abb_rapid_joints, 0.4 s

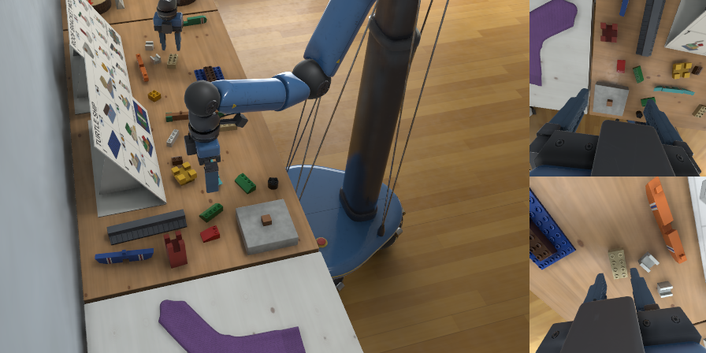R joints 26 22 57 0 -79 -99, 506 -424 77, 0 0 -100, 95 -30 0, 41. L joints 22 23 90 0 -112 -22, 527 394 262, 0 0 -100, 0 -100 0, 94. Torso joints 817. Base. Camera 664 1343 1258, -19 -66 -73, -96 26 2
T_ROB_R: MoveAbsJ [26.1,21.8,57.1,0.1,-78.9,-98.8], vmax, fine, tool0;
T_ROB_R: g_MoveTo 41.5;
T_ROB_L: MoveAbsJ [21.8,22.6,89.6,0.0,-112.2,-21.8], vmax, fine, tool0;
T_ROB_L: g_MoveTo 94.0;
Set_torso [816.6];
Set_base [0.0,0.0,0.0];

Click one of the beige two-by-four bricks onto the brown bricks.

T_ROB_R: MoveAbsJ [26.0,25.2,45.0,0.1,-70.3,-98.8], vmax, fine, tool0;
Set_base [0.1,0.0,0.0];
